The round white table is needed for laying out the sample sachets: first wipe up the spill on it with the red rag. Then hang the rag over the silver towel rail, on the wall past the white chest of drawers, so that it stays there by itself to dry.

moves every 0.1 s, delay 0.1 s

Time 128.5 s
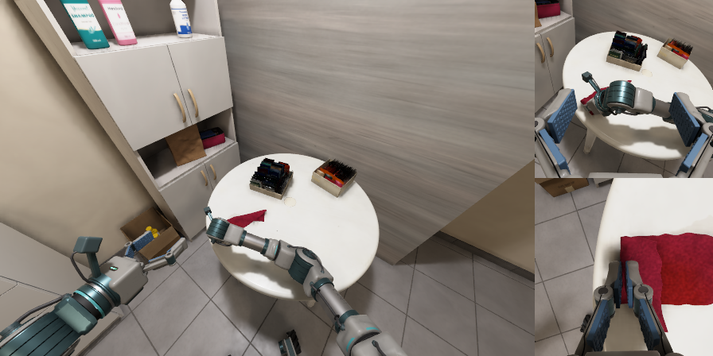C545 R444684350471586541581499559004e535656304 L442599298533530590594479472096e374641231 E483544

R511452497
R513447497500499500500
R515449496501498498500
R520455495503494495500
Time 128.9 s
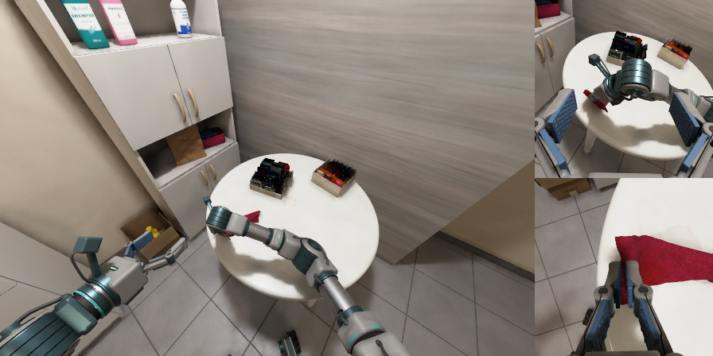C545 R449664349471586541580498560004e537647309 L442598298533529590594479472096e374641232 E483544

R525461493504490493500e515476512
R528468493505487491500e522474513
R529473493505486490500
R528475493505486490500
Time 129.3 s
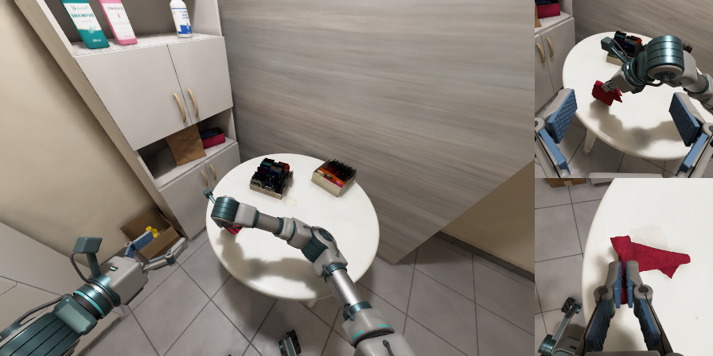C545 R460650346474586543568485572004e546637313 L442598298533529590594479472096e374641232 E483544

R527475493505486490500e520478507
R528475493506485490500e523472507
R528475493506485489500e526468506
R528476493505486490500e525468504
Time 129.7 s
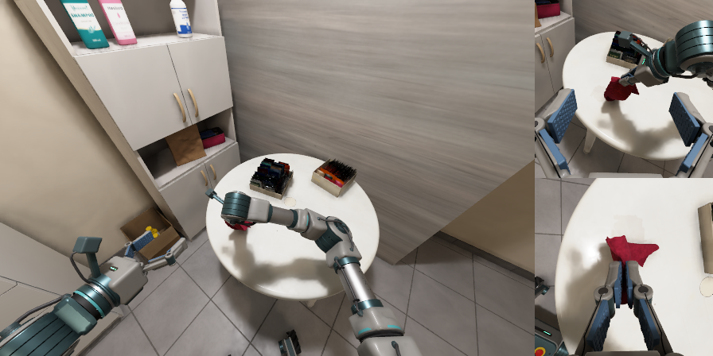C545 R471640343477586546548469582004e556626316 L442598298533529590594479472096e374641231 E483544

R528476493505486490500e525468502
R528475493505486490500e525468499
R528475493505486490500e525468497
R528475492505486490500e525470496
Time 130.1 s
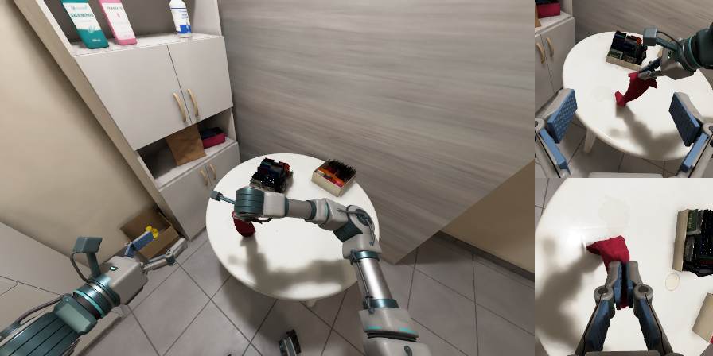C545 R482630340480585548525457587004e567613317 L442599298533529590594479472096e374641231 E483544

R527477493506486490500e523477495
R527475494506486490500e521480494
R527474493505486490500e524474491
R528476492505486490500
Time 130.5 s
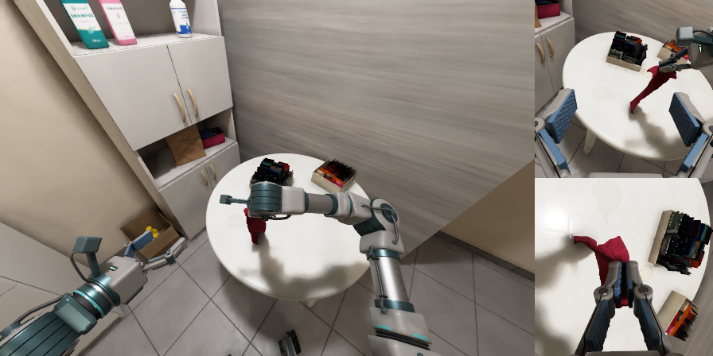C545 R493620337482584551500448585004e578602313 L442599298533529590594479472096e374641231 E483544

R527476493505487490500
R523480494505488491500
R518483495504490493500
R511489496
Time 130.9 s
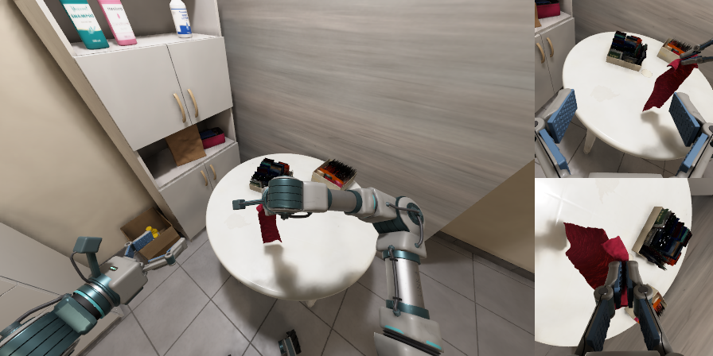C545 R503612335483582554478443579004e586597310 L442599298533529590594479472096e374641231 E483544

hold
hold
hold
R501499499501499500500
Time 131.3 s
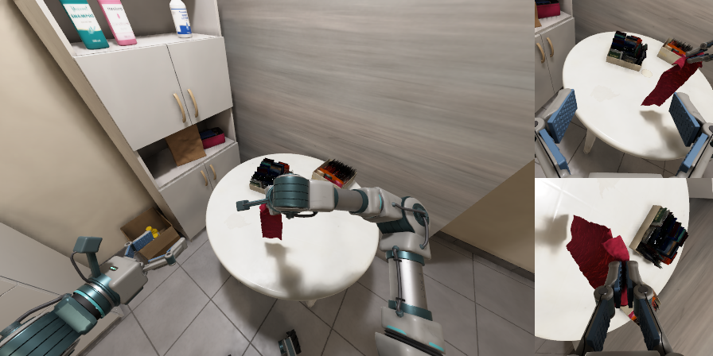C545 R504611334483582554477443579004e586596310 L442599298533530590594479472096e374641231 E483544

hold
hold
hold
hold
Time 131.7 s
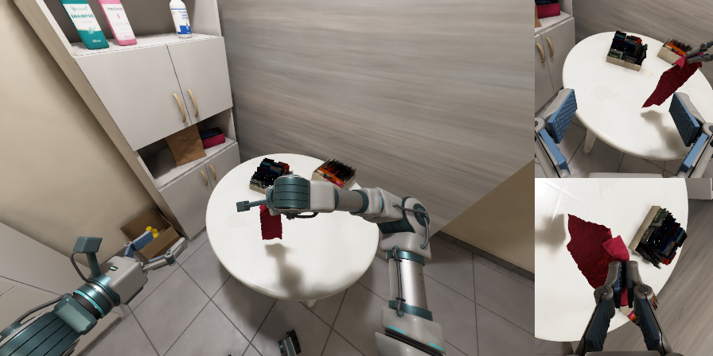C545 R504611334482582555477443579004e587597310 L442599298533530590594479472096e374641231 E483544

hold
hold
hold
hold
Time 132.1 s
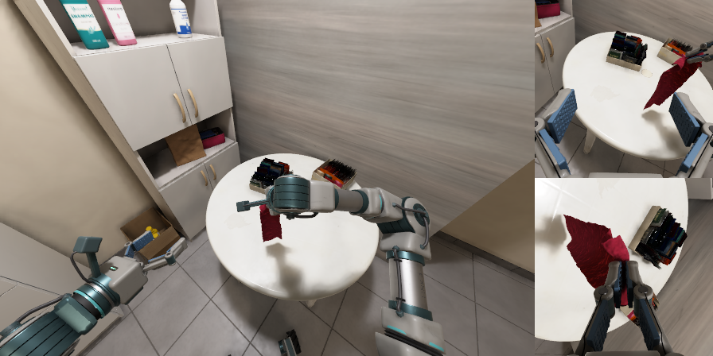C545 R504611335482582555477443579004e587597310 L442599298533530590594479472096e374641231 E483544

hold
hold
hold
hold
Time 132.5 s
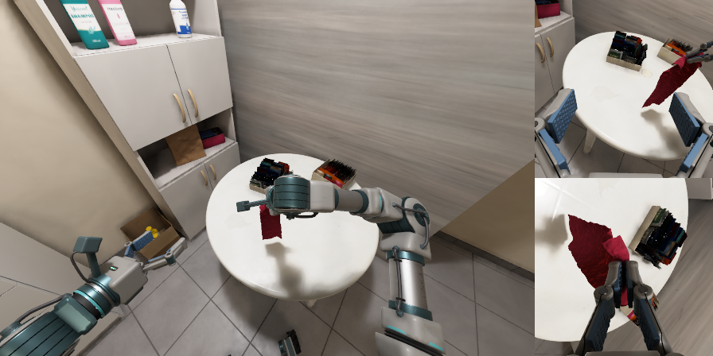C545 R504611334482582555477443579004e587597310 L442599298533530590594479472096e374641231 E483544

hold
hold
hold
hold
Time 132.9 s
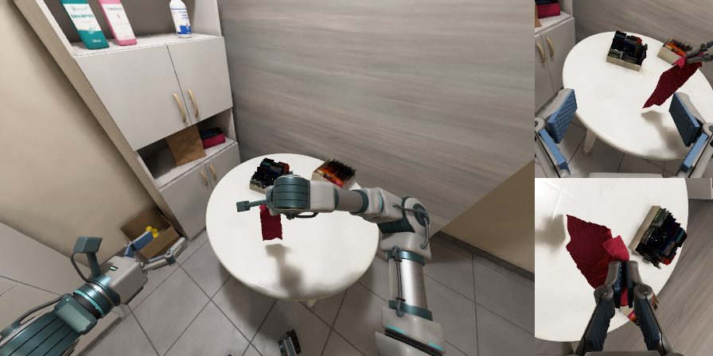C545 R504611334482582555477443579004e587597310 L442599298533530590594479472096e374641231 E483544

hold
hold
hold
hold
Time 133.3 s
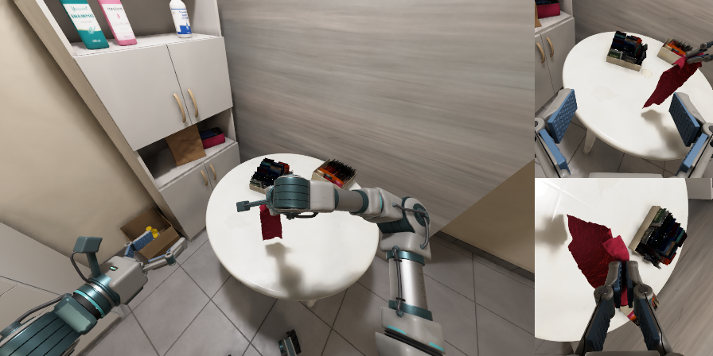C545 R504611334482582555477443579004e587597310 L442599298533530590594479472096e374641231 E483544

hold
hold
hold
hold
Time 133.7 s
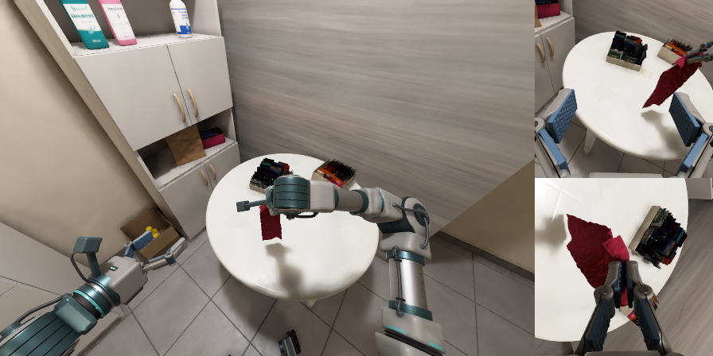C545 R504611334482582555477443579004e587597310 L442599298533530590594479472096e374641231 E483544

hold
hold
hold
hold
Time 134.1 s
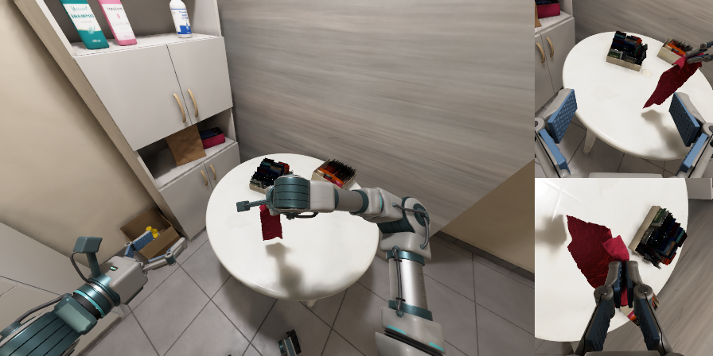C545 R504611334482582555477443579004e587597310 L442599298533530590594479472096e374641231 E483544

hold
B500502502
B500507509
B499515518
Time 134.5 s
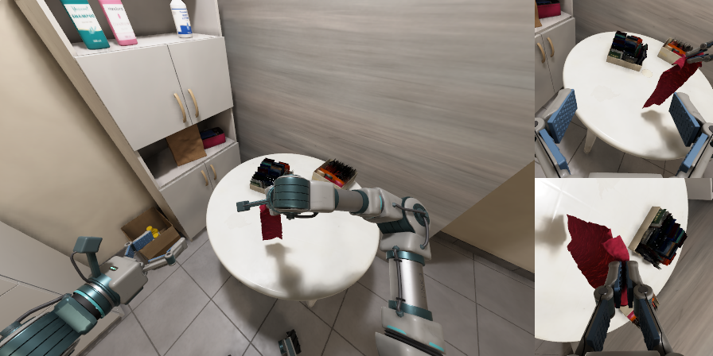C545 R503611334482582554477443579004e585597309 L441598298533530590594479472096e372641231 E483544

R496498498500500499500 B498523527
B497531535
B496537544
B495543552
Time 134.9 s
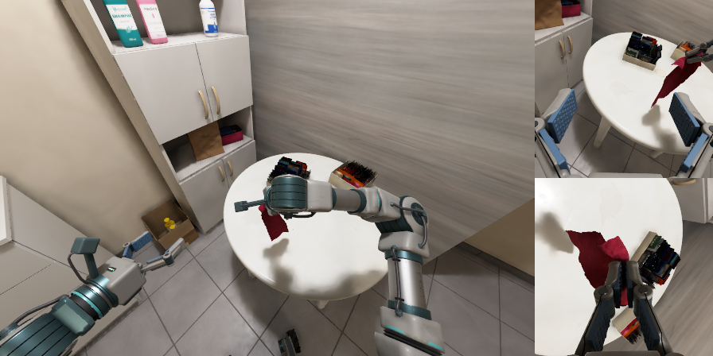C545 R502611334482582554477443579004e583596309 L440598297533530590594479473096e371641229 E483544

B495548559
B494552564
B493557570
B492561575
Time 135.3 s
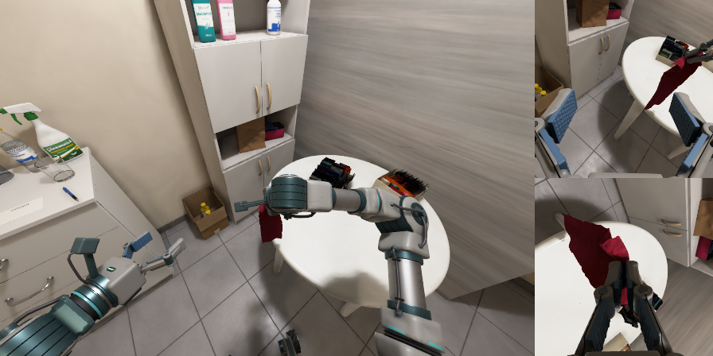C545 R502611334483582554477443579004e584596309 L441599298533530590594479472096e372641229 E483544

B491564578
B491566581
B491567583
B491568583
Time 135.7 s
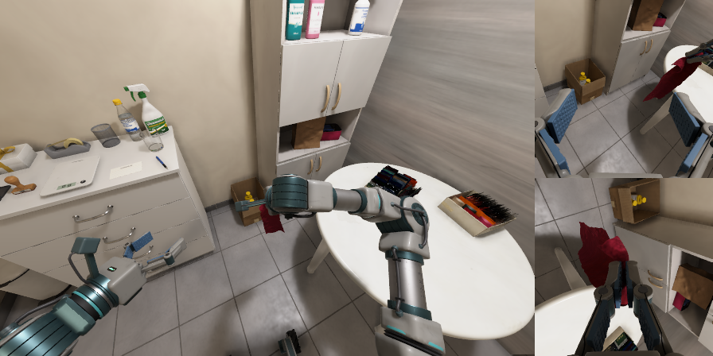C545 R503611334483582554477443579004e585596309 L441599298533530590594479472096e373641230 E483544

B491567582
B491566581
B491564579
B492561575
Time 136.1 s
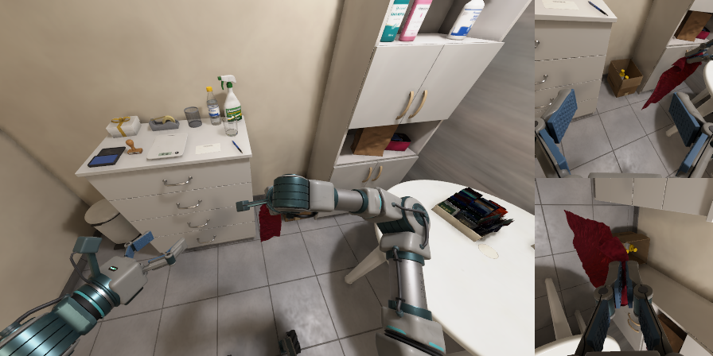C545 R504611334483582554477443579004e587596309 L442599298533529590594479472096e374641231 E483544

B492557570
B493553565
B494548559
B496542552
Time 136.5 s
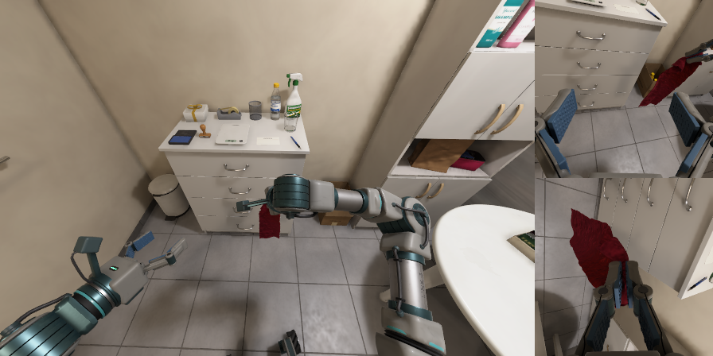C545 R504611335483582554476443579004e588596310 L443599298533529590594478472096e375641232 E483544

B496536544
B497530536
B498523528
B499515519
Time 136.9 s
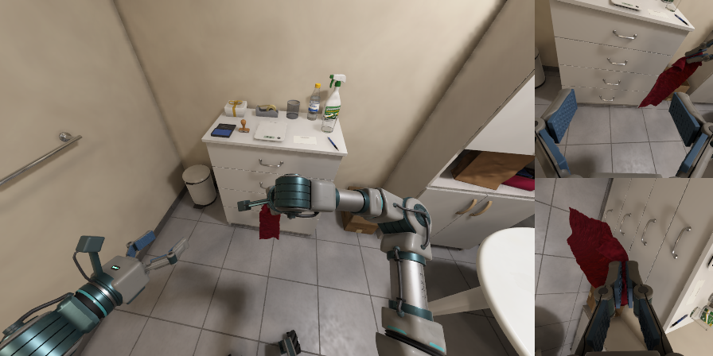C545 R505611335483582555477443579004e590597310 L443599299533529590594479472096e376641233 E483544

B500508510
B502502505
B507499508
B515498517
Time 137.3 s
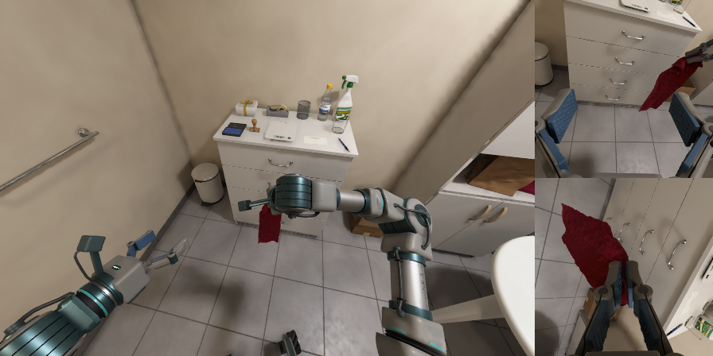C544 R505611335483582555477443579004e589597311 L443598299533529590594479472096e375641234 E483544

B523499527
B530499536
B537499543
B543499551
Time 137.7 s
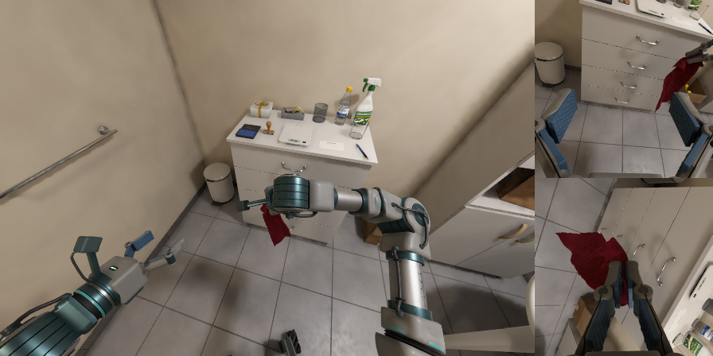C545 R503611335483582554477443579004e586597310 L441598298533529590594479473096e373641232 E483544

B548499558
B554499565
B558499570
B562499575
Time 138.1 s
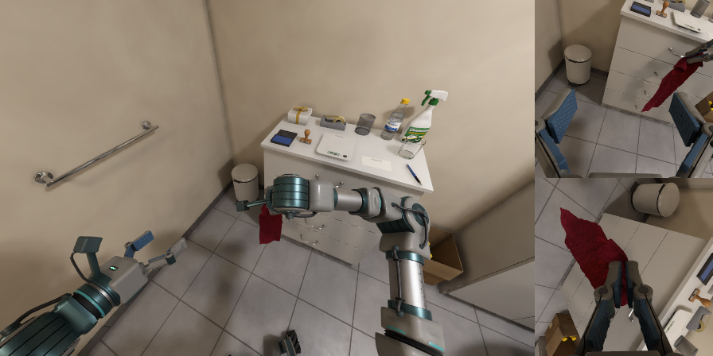C545 R503611335483582554477443579004e585596310 L441598298533530590594479472096e373641231 E483544

B565500578
B568500581
B568500582
B568500583
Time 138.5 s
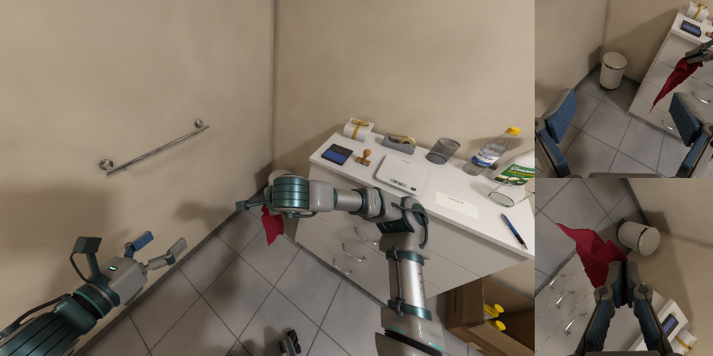C545 R503611334483582554477443579004e585596309 L441599298533530590594479472096e372641230 E483544

B568501582
B567500580
B565500578
B562500575
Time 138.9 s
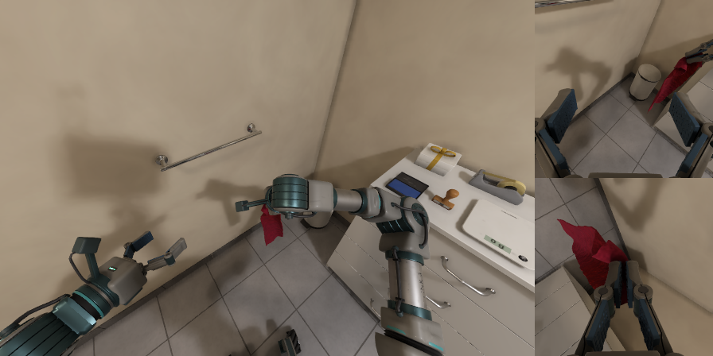C545 R503611334483582554477443579004e585596309 L441599298533530590594479472096e373641230 E483544

B557500570
B553499565
B548499559
B543499552
